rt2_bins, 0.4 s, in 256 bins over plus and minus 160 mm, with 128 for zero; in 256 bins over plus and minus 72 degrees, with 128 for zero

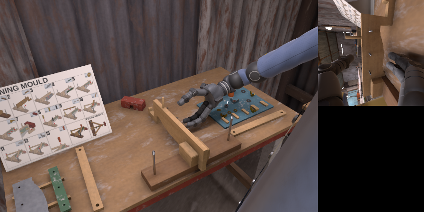R 719 -332 921, 12 95 -29, -7 -28 -96, 93, tips 0 -59 177, 15 57 178, -15 57 178. Base. Camera 58 247 1593, 67 -45 -59, -58 -82 -3

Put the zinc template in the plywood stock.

0 125 165 187 116 159 115 132 128 135 128 128 123 128 128 123 128 128 128 128
